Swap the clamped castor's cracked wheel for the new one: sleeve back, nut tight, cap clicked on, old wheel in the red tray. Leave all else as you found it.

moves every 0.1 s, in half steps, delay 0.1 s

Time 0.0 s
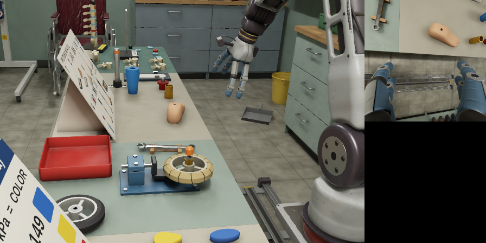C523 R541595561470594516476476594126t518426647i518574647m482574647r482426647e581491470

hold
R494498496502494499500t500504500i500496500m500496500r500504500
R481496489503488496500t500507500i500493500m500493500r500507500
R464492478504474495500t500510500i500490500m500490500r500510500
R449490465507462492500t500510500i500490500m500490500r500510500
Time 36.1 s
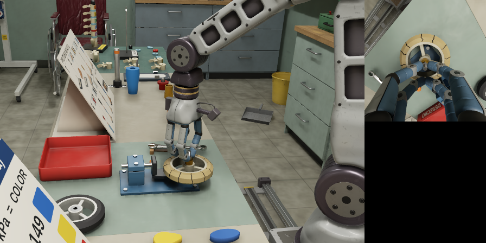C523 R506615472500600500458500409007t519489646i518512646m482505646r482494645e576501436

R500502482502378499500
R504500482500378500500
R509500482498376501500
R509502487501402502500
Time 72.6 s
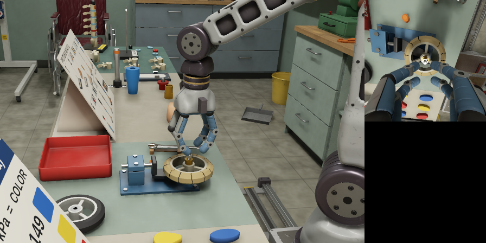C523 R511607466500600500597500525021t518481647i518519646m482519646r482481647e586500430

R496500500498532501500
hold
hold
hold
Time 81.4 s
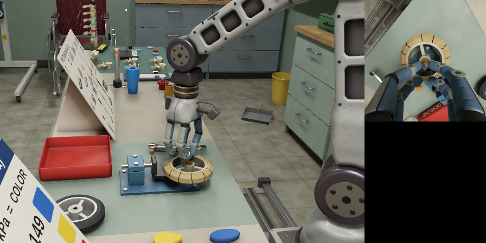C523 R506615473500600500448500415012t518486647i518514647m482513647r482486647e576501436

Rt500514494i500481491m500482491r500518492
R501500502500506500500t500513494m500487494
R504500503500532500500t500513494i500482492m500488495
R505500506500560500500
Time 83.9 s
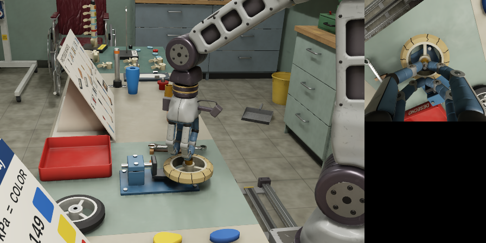C523 R505614471500600500478500402008t518488646i518512646m482505643r482494643e577501435

hold
R499500498500494500500
hold
R500500500
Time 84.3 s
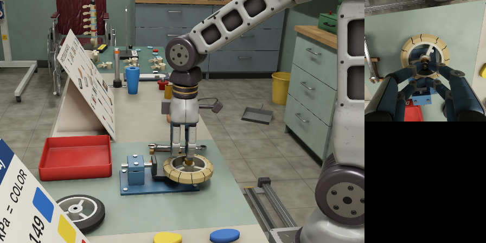C523 R505614470500600500509500400008t518488646i518512646m482505643r482494643e577501434

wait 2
R500492500
R500486500
R500480500
R500480500
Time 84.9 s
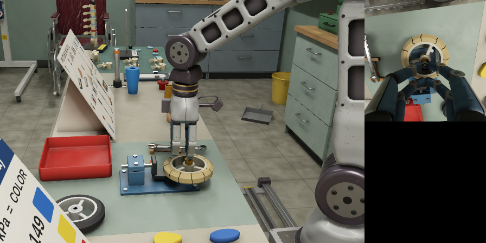C523 R505612470500600500509500400008t518488646i518512646m482505643r482494643e578501434

R500476500
R500474500
R500482500
hold
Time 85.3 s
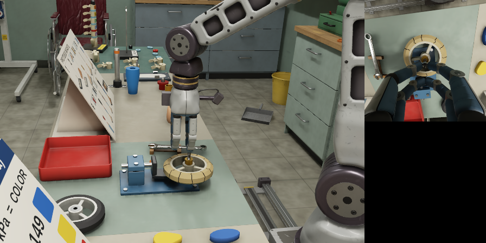C523 R505608470500600500509500400008t518488646i518512646m482505643r482494643e580501433

R500500500
hold
hold
R490480512500510500500
R479462524500524500500
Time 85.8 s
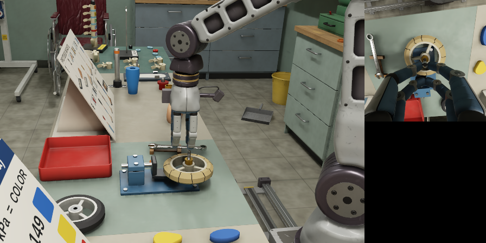C523 R505607470500600500508500400008t518488646i518512646m482505643r482494643e581501433

R457466551500548500500
R437488575499570498500
R425508590499584498500
R424518588500584500500
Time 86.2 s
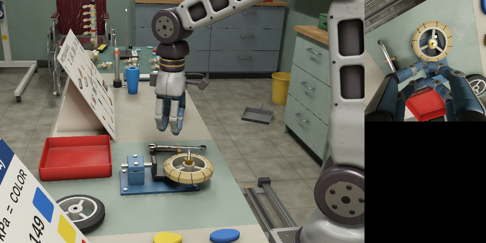C523 R495601482501600500471500404008t518488646i518512646m482505643r482494643e573502437

R438534572501570502500
R456550554501552502500
R473564532501532502500
R485574519500518500500
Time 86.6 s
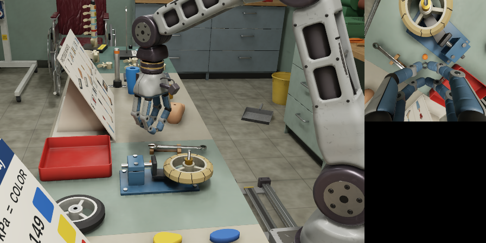C523 R484609495500600500432500427008t518488646i518512646m482505643r482494643e558508448

R493570508
R497562504
R500534500501500502500
R502514499
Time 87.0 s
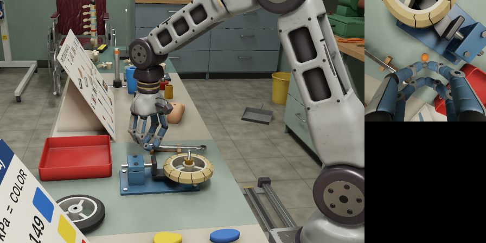C523 R482623497500600499428500430008t518488646i518512646m482505643r482494643e551511453

hold
R500500500
hold
R500508500
R503522496
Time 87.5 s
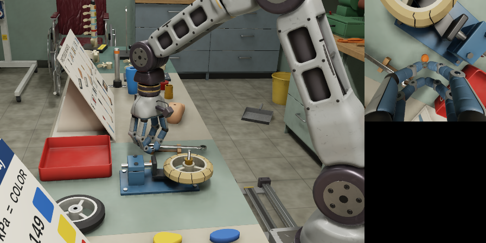C523 R483623497500600500428500430008t518488646i518512646m482505643r482494643e551511453

R503530496
R503524496
R501518497
R500514500
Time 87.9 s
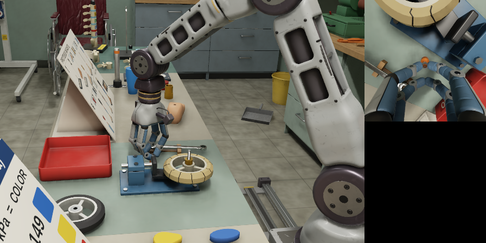C523 R483628496500600500428500430008t518488646i518512646m482505643r482494643e549512454

R500512500
hold
Rt500507497i501490496m500494497r500506497
Rt500500501i500499500m500499500r500501500
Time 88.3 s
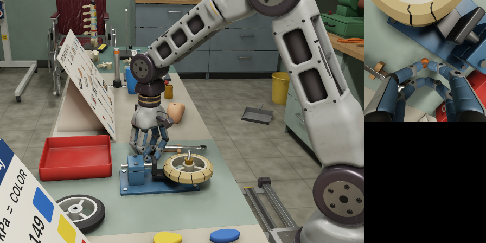C523 R483630496500600500428500430008t518488646i518512646m482505643r482494643e548513455

Rt500499500i500501500m500501500r500499500
hold
Rt500499499i500501499m500501499r500499499
Rm500501500r500499500
Rt500495500i500505500m500505501r500495501
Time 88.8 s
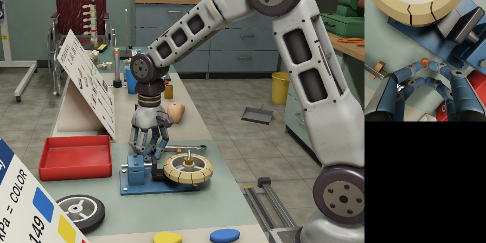C523 R483630496500600500428500430012t518486646i518514646m482507644r482492643e548513455

Rt500494500i500506500m500510502r500491502
Rm500511502r500491502
Ri500503501m500509502r500492502
hold
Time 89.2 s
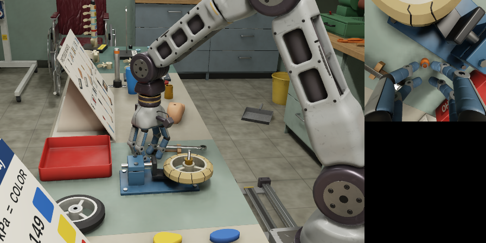C523 R483630496500600500428500430023t518480646i518519646m482516645r482484645e548513455

Rm500503501r500497501
hold
hold
R500472500
R500442500
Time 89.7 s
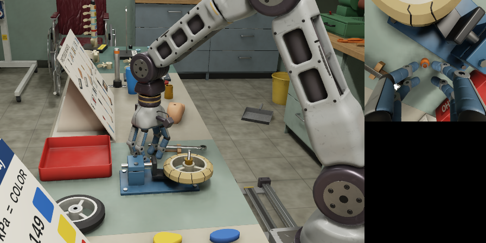C523 R483630496500600500428500430024t518480646i518520647m482520647r482480646e548513455

R502418499
R504414495500502500500t500498501i500502500m500502500r500497500
R517412485500506500500t500496501i500504500m500504500r500496500
R533420472500510500500
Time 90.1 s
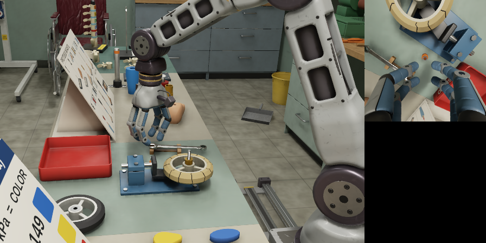C523 R484613495499600500428500431026t518479647i518521647m482521647r482479646e554509451

R556440451500518500500t500498500
R577462431499526498500
R588482422499528498500
R585498425499528498500
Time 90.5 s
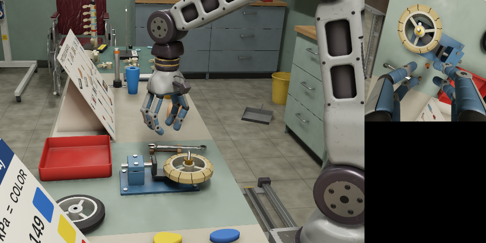C523 R496602485500600500419500442032t518476647i518524647m482524647r482476646e568503441

R564524445499520498500
R537546468499512498500
R515558486
R504556495500502500500t500502500i500497500m500498500r500501500
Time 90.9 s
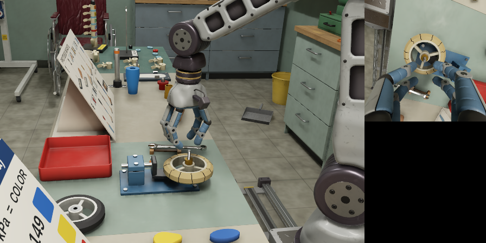C523 R508608475500600500412500452032t518476647i518524647m482524647r482476646e580501434

R500548500t500506500i500494500m500495500r500505500
R498536501
R500520500t500506500i500494500m500495500r500505500
Rt500506500i500494500m500495500r500505500
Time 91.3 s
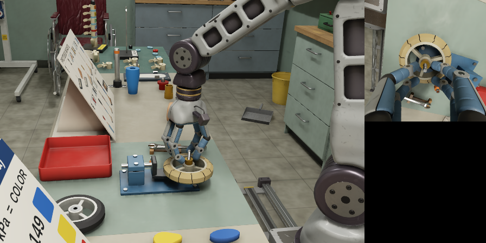C523 R508617474500600500412500453022t518482647i518519647m482520647r482480646e576501436

Rt500506500i500494500m500495500r500505500
Rt500500499i500499499m500495500r500505500
Rt500500499m500495500r500505500
Rm500495500r500505500
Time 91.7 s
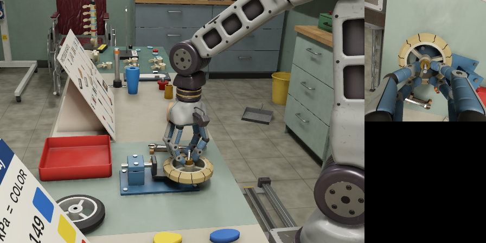C523 R508617474500600500412500453018t518484647i518517647m482514647r482486646e576501436

Rm500495500r500505500
Rm500495500r500505500
Rm500495500r500505500
Rm500495500r500505500
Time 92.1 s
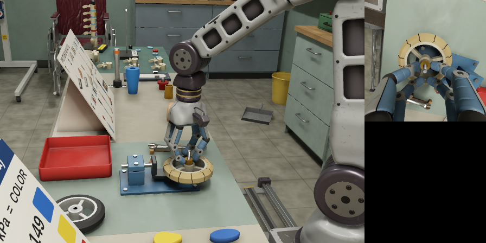C523 R508617474500600500412500453018t518483647i518518647m482509647r482491647e576501436

Rt500503499i500496499m500496498r500503498
Rt500508497i500488496m500490495r500510495
Rt500513494i500481492m500483490r500517490
R500494500t500514494i500480491m500482490r500518490
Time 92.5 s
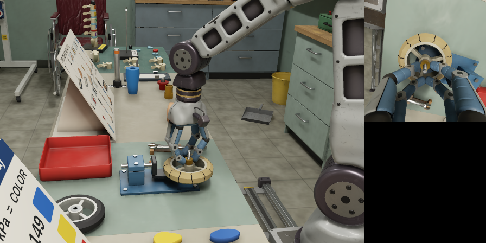C523 R508617474500600500412500453016t518485646i518516646m482506646r482494646e576501436

R500486500i500481492
R500474500r500517491
R500462500
R500450500
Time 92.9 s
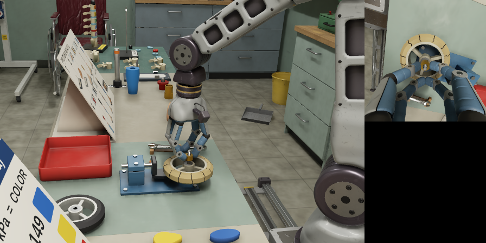C523 R508614474500600500412500453014t518485646i518516646m482505645r482494645e577501436

R499442498
R486448480
R464464447
R441482415
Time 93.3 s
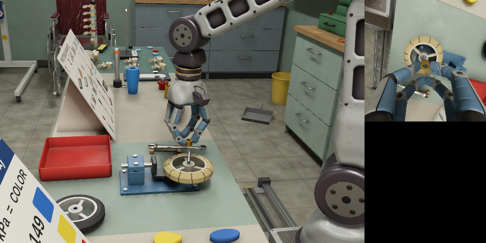C523 R506603472500600500412500453014t518485646i518516646m482505645r482494645e582501433

R429494397
R430514399
R439536412
R457560437
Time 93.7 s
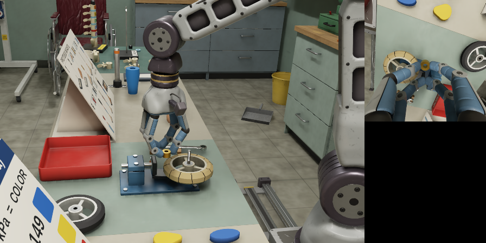C523 R493603452500600501412501453014t518485646i518516646m482505645r482494645e577501432

R475580464
R488590486
R495590496
R500580500
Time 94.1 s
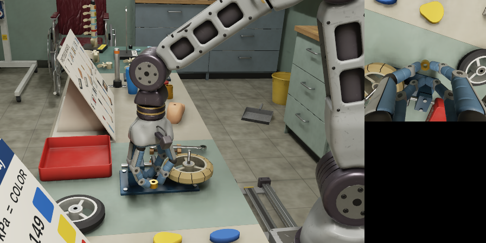C523 R488619446500600500412501453014t518485646i518516646m482505645r482494645e566503432

R500562500
R500542500
R500530500
R501518502
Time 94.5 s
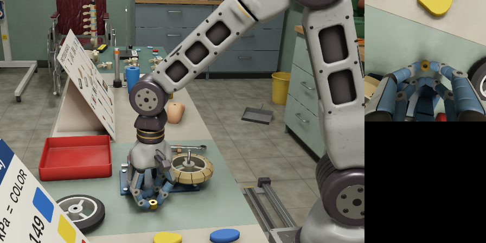C523 R488630446500600500412500453014t518485646i518516646m482505645r482494645e558506433

R500508500
hold
R500500500
hold
Rt500510497i500485495m500487494r500513494
Rt500503499i500495498m500495498r500505498
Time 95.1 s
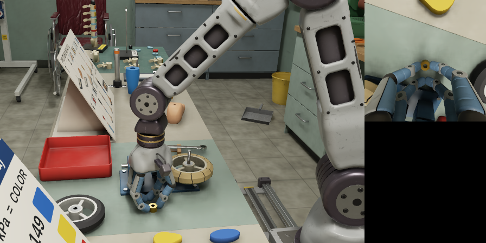C523 R488633446500600500412500453014t518485646i518516646m482505645r482494645e556506434

Rt500499500i500501500m500501500r500499500
hold
hold
Rt500499500i500500499m500501500r500499500
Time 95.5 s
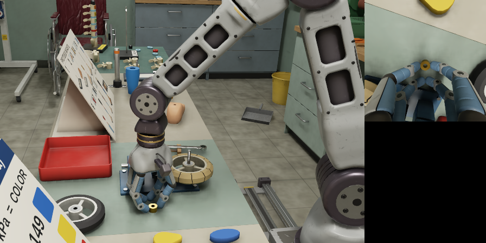C523 R488633446500600500412500453018t518484646i518518646m482507646r482493646e556506434

Rt500497500i500502500m500502500r500497500
Rt500493500i500506500m500508500r500492500
Rm500512500r500488500
Rt500497500i500504500m500511500
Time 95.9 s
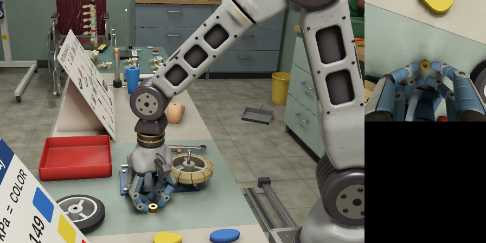C523 R488633446500600500412500453026t518479646i518521646m482511646r482488646e556506434

R500496500i500501500m500508501r500493501
R500476500t500497500i500503500m500507501r500493501
R500452500t500494500i500507500m500509500r500491500
R500436500t500491500i500510500m500511500r500489500
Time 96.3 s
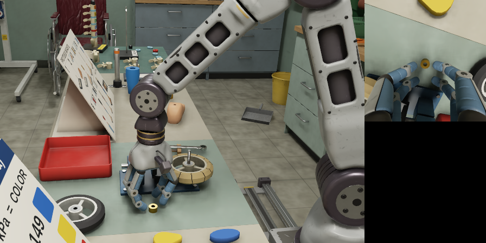C523 R488630446500600500412500453032t518476646i518524646m482522647r482478646e557506433

R500432500500496500500t500489500i500511500m500512500r500488500
R500432500500488500500t500489500i500512500m500512500r500488500
R500430500500480500500t500489500i500512500m500512500r500488500
R503432501499474498500t500489500i500512500m500512500r500488500
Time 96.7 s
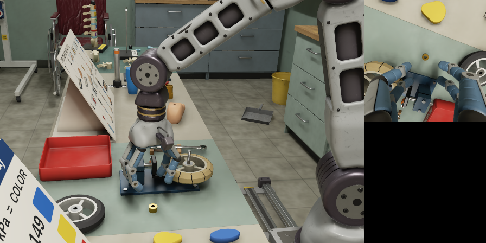C523 R488616446500600500415500448058t518463646i518537646m482535647r482465646e566503432

R507434505499468498500t500488500i500512500m500512500r500488500
R515444517500458500500t500488500i500512500m500512500r500488500
R523456527500452500500t500489500i500512500m500512500r500488500
R530474536500450500500t500489500i500512500m500512500r500488500
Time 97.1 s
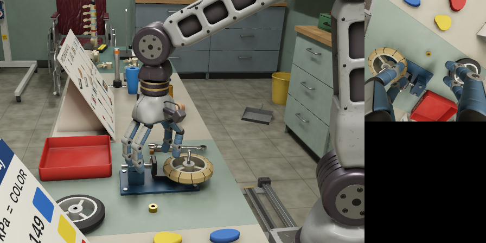C523 R489605447500600500427500431083t518450647i518549647m482548647r482452647e573502431

R533488539500450500500t500489500i500512500m500512500r500488500
R537496542500450500500t500489500i500512500m500512500r500489500
R537500542502452499500t500489500i500511500m500511500r500489500
R537500542502452499500t500490500i500510500m500511500r500489500
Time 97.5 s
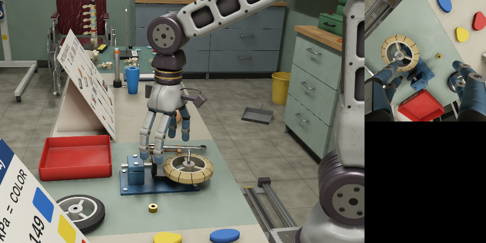C523 R497601456500600499459499409116t518434647i518566647m482564647r482436647e579501431

R537500542500452500500m500508500r500492500
R537500542500452500500
R537502542502452499500m500501500
R532506537502456499500
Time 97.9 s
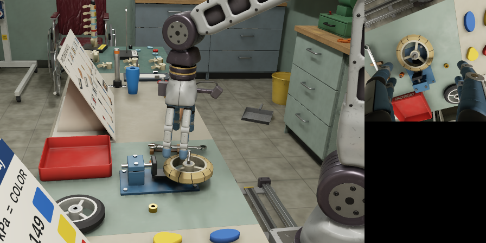C523 R504601464500600500492500400126t518426647i518574647m482574647r482426647e583500431

R530512532500462500500
R520518521500474500500
R512522514502484499500
R505526506502492499500
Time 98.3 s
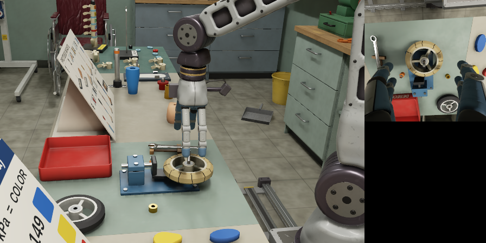C523 R509604470500600500515500401126t518426647i518574647m482574647r482426647e585500431

R502524504
R500516500
hold
hold
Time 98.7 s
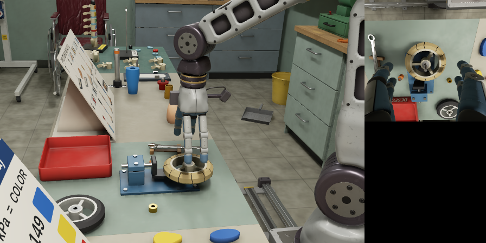C523 R510608471500600500518500402126t518426647i518574647m482574647r482426647e583500432

hold
R499516498
R499532498
R500542500
R500540500
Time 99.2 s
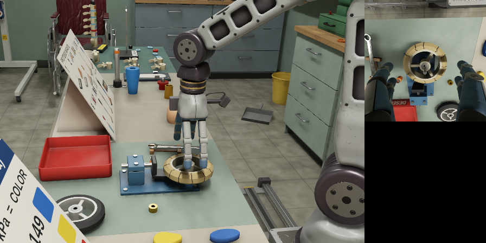C523 R510611470500600500518500402126t518426647i518574647m482574647r482426647e582501432

R500540500
R500538500t500502500i500498500m500498500r500502500
R500536500t500505500i500495500m500495500r500505500
R500532500t500505500
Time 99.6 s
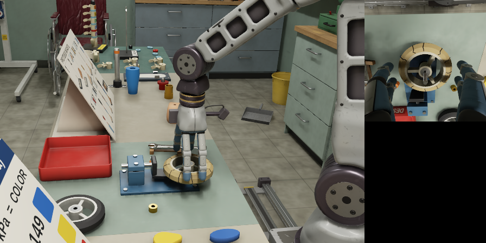C523 R510620470500600500518500402126t518427647i518573647m482572647r482428647e578501435

R498520501t500504500i500496500m500496500r500504500
R500508500t500503500i500496500m500496500r500504500
Rt500503500i500496500r500504500
Rt500503500i500496500m500497500r500504500
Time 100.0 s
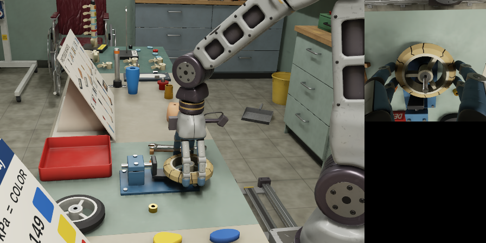C523 R510623470500600500518500402118t518433647i518567647m482567647r482434647e575502436

Rt500503500i500499500m500501500r500499500
Rt500505502i500491502m500491502r500509502
Rt500517503i500472503m500472503r500528503
Rt500529502i500454500m500453500r500546500
Rt500532501i500450498m500451498r500549498
Rr500549498
Rm500451498
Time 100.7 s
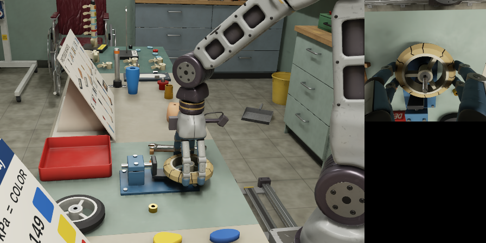C523 R510623470500600500518500402111t519436647i518564647m482564647r482437647e575502436

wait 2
R500490500
R500478500
R500460500
R500446500
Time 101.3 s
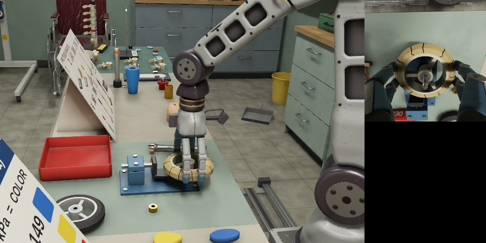C523 R510621470500600500518500402111t519436647i518564647m482564647r482437647e576501435

R500436500
R500434500
R498428501
R490428503500502500500
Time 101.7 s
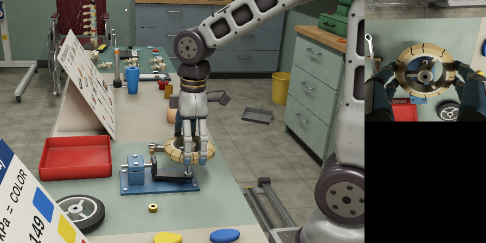C523 R510608470500600500518500402111t519436647i518564647m482564647r482437647e582500432

R454448512500514500500
R413472524500526500500
R383490535499532498500
R371496539500536500500
